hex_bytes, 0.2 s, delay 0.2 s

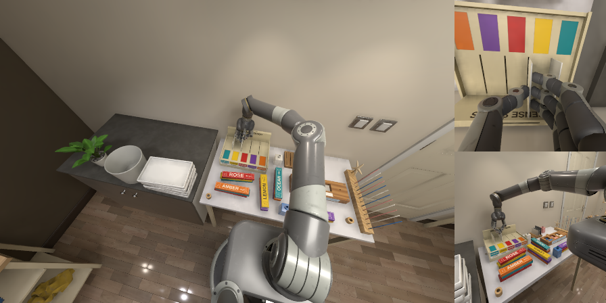R 110 785 726, -5 100 4, -97 -6 22, 0, tips 0 -12 175, 30 10 178, 0 9 178, -30 9 177. Base. Camera 951, 0 80 61, 100 0 0

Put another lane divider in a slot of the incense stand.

8067FC8487FF8037E3FF5800800800800800800800800800800800800800800800
